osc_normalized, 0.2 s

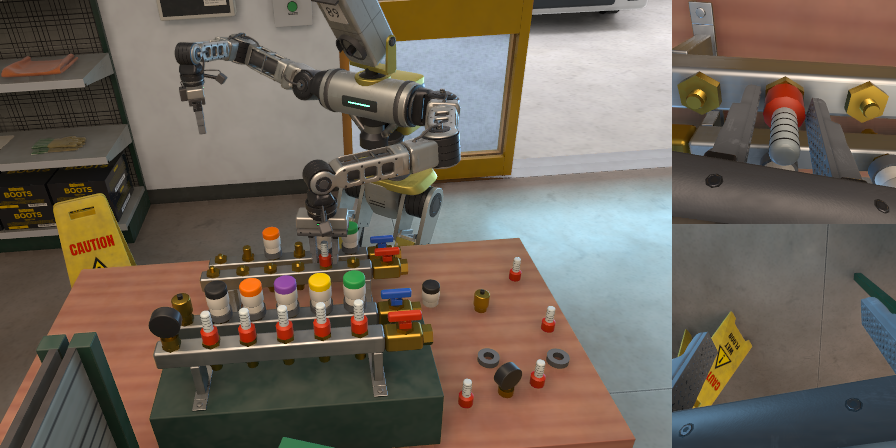R 320 -440 1099, 0 0 -100, 65 76 0, 110. L 557 198 984, 0 0 -100, 49 -87 0, 36. Base. Camera 1384 872 1759, -67 -51 -54, -58 81 -5

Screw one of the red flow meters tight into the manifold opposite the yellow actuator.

[0.000, 0.000, 0.000, 0.000, 0.000, 0.000, -1.00, 0.000, 0.002, -0.003, -0.001, -0.001, 0.024, 0.35, 0.000, 0.000, 0.000]
